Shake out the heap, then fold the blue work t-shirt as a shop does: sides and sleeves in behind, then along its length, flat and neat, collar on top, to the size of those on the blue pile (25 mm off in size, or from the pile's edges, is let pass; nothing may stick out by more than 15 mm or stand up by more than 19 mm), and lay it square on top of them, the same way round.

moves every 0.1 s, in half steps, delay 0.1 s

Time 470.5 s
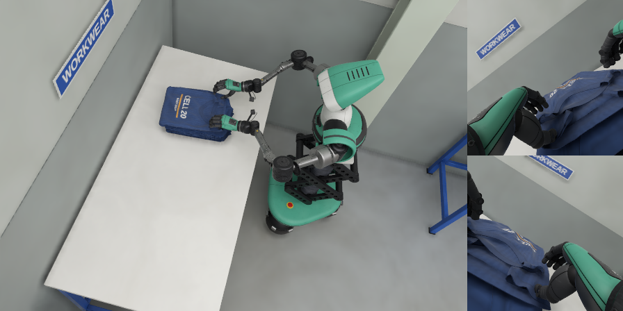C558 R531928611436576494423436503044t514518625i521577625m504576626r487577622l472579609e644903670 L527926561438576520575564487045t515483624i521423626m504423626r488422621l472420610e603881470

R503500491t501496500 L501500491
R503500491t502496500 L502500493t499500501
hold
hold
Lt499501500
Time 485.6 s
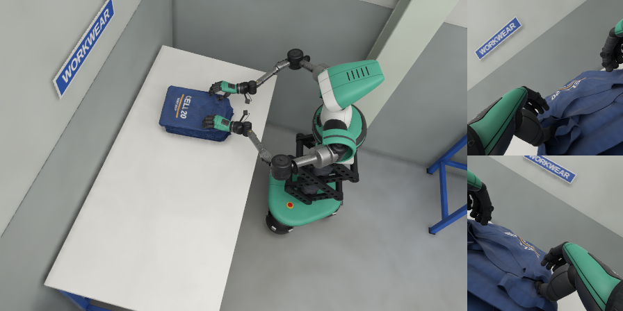C558 R524929607434574492425433501033t515522625i521570626m504570625r487571622l472573610e638899667 L516927561436574521573567487032t515477624i521430625m504430625r488429621l472427610e602883473

L512498498
R504500499 L512498498
L512500498
R502498499 L510498499t501500500
L506496500
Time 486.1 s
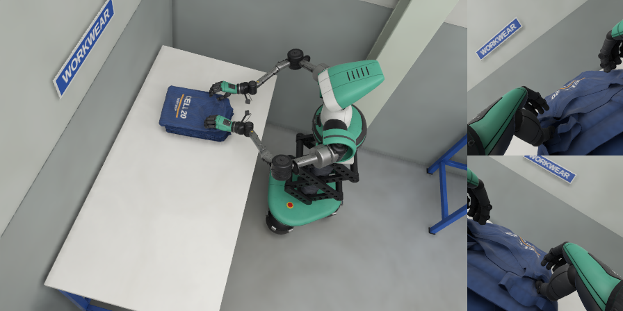C558 R524929607434574492425433501031t515524624i521570626m504570625r487571622l472573610e638900667 L519927560436574521573567487032t514477624i521430625m504430625r488429621l472427610e602882472

R501494502 L502492499
R500492500t500499500 L500488500
R500492500 L500488500
R496494499 L496492501
R492494500 L490494501
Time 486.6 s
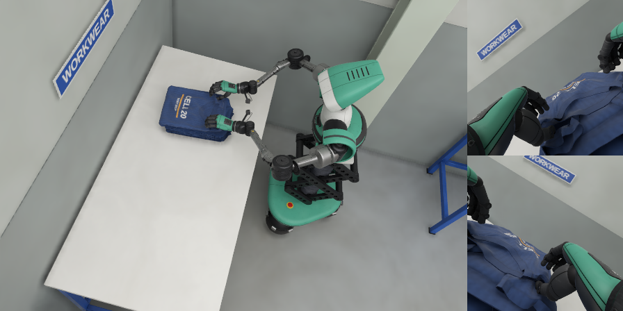C558 R524928607433574492425433501032t515523625i521570626m504570625r487571622l472573610e638899667 L520925560436574521573567487032t515477624i521430625m504430625r488429621l472427610e602881472

R492496500
hold
L500498500
R502498499
hold
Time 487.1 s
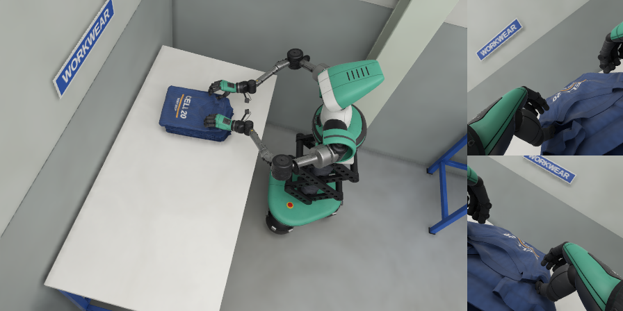C558 R523927607434574492425433501032t514523625i521570626m504570625r487571622l472573610e637899667 L518924560436574521573567487032t515477624i521430625m504430625r488429621l472427610e602881472

hold
L510496499499500496500t500502500i500498500m500498500r500498500l500498500
L518492498497500490500
L525488499496500489500
L525490499496500487500
L525492499498502486500e505472494
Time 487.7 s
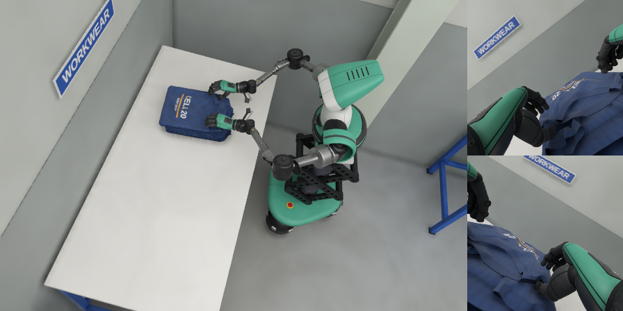C558 R523927607433574492425433501032t514523625i521570626m504570625r487571622l472573610e637899667 L521923560440577519577563487036t515479624i521428625m504428625r488427621l472425610e603879471

L523492499497502484500e505474494
L523494501495504478500e505474494
L524500503491506471500e503468501
L524502503489506466500
L525502505491506463500
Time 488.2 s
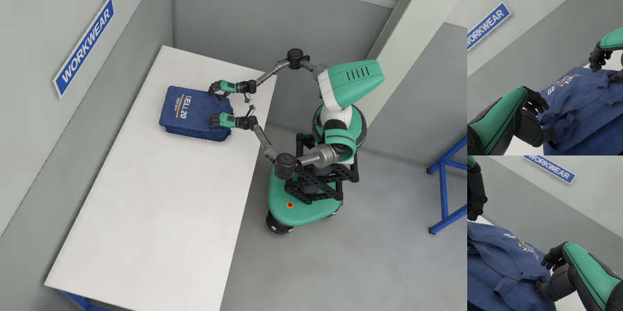C558 R523927607434574492425433501032t514523625i521570626m504570625r487571622l472573610e637899667 L528923560454587518586549482036t515479624i521428625m504428625r488427621l472425610e604872470

L525504505491506463500
L518506503491506465500
L511510503493506471500
L507514502495504478500
L503518501495502483500
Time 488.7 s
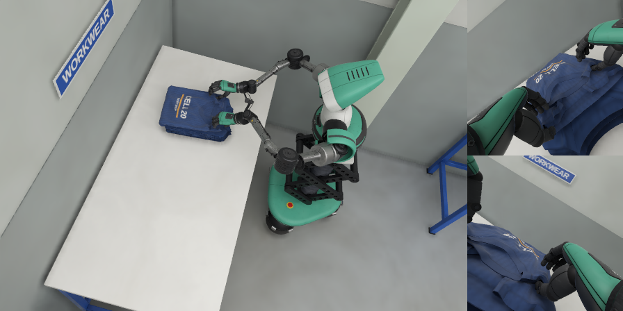C558 R523927607433574492425433501032t514523625i521570626m504570625r487571622l472573610e637899667 L534925561482598512595520475036t515479624i521428625m504428625r488427621l472425610e603866473

L499520503495502485500
L496522501495502485500
L496520501495504485500
L504512505496504489500
L510504512498504494500e497494511
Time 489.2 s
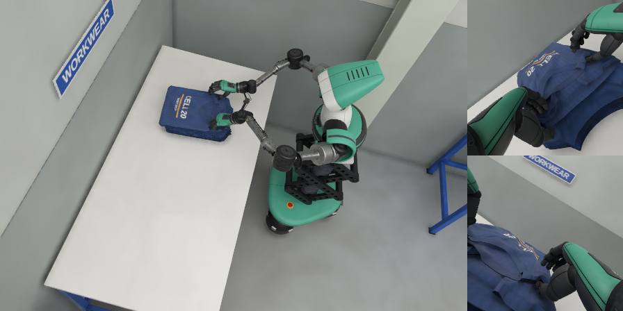C558 R523927607434574492425433501032t514523625i521570626m504570625r487571622l472573610e637899667 L534930561497600508596505473036t515479624i521428625m504428625r488427621l472425610e602867477

L515500514499504496500
L517498514
L516498512499502496500
L514498512499504498500
L515500514499504498500
